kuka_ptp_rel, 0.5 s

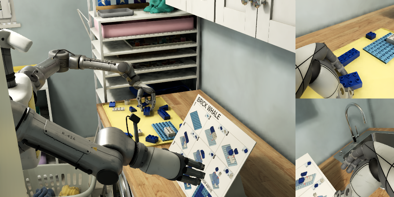R joints 24 133 -56 119 -42 -10 -129, 537 -512 245, 67 47 -57, 57 -82 0, 49, tips 13 18 134, 25 83 135, 7 84 136, -11 84 131. L joints 50 81 -55 95 115 -43 4, 650 394 35, -14 -45 -88, -95 30 0, 15, tips 15 -28 134, 16 -71 135, 7 -47 73, -11 -44 65. Torso joints 697. Base. Camera 220 -1362 796, 22 90 -36, 97 -25 -4

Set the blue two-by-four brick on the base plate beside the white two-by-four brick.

R: PTP_REL {A1 -0.20, A2 0.01, A3 0.18, A4 0.00, A5 0.10, A6 -0.03, A7 -0.04}
R: GRIP(49.3)
L: PTP_REL {A1 6.09, A2 -1.77, A3 -8.25, A4 13.11, A5 -28.19, A6 7.62, A7 37.68}
L: GRIP(0.1)
L: SET_thumb({thumb_x 0.9, thumb_y -0.6, thumb_z 0.0})
L: SET_index({index_x 0.6, index_y 0.5, index_z -1.1})
L: SET_middle({middle_x 0.1, middle_y -1.1, middle_z -3.2})
L: SET_ring({ring_x 0.0, ring_y -0.2, ring_z -1.7})
